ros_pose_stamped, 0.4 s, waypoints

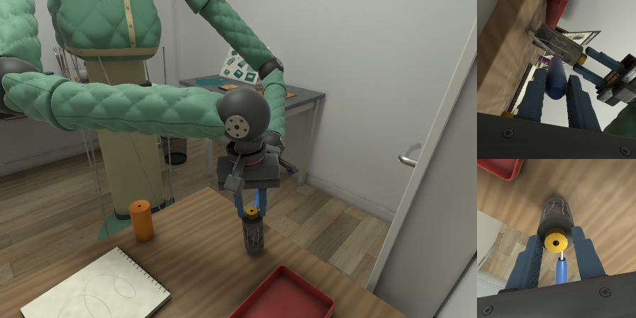R 888 145 124, -1 15 -99, -48 -87 -12, 34. L 768 252 76, 77 -62 -12, 22 7 97, 23. Base. Camera 1246 -83 472, -77 42 -48, 46 89 3
right_pose: {position: {x: 0.8878, y: 0.1451, z: 0.1245}, orientation: {x: -0.966, y: 0.249, z: 0.025, w: 0.069}}
right_gripper: {position: 0.0336}
left_pose: {position: {x: 0.7679, y: 0.2520, z: 0.0764}, orientation: {x: 0.642, y: 0.387, z: 0.226, w: 0.622}}
left_gripper: {position: 0.0230}
base: {forward: 0.0000, left: 0.0000, turn_left: 0.000}

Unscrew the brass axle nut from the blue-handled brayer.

right_pose: {position: {x: 0.8879, y: 0.1460, z: 0.1243}, orientation: {x: -0.755, y: 0.652, z: 0.052, w: 0.049}}
left_pose: {position: {x: 0.7681, y: 0.2522, z: 0.0763}, orientation: {x: 0.642, y: 0.388, z: 0.226, w: 0.622}}
left_gripper: {position: 0.0138}
